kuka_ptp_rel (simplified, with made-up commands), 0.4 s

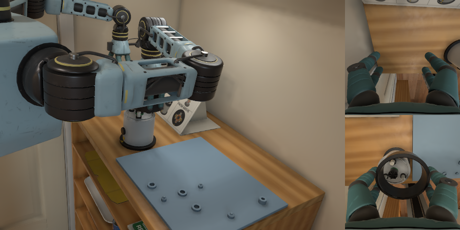R joints 88 21 -82 91 -92 97 -1, 471 -38 175, -1 -1 -100, -34 -94 1, 94, tips 19 -54 131, 19 56 132, -19 55 132, -19 -55 132. L joints 105 34 -112 68 -73 82 -77, 584 234 160, 0 0 -100, -31 -95 0, 91, tips 18 53 131, 19 -54 131, -19 -53 131, -19 53 131. Torso joints 758. Base. Camera -208 -672 577, 71 55 -44, 65 -75 10

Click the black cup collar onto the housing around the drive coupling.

R: PTP_REL {A1 -0.03, A2 -2.57, A3 -0.26, A4 -1.71, A5 -0.25, A6 -0.25, A7 0.85}
R: GRIP(79.1)
L: GRIP(90.9)
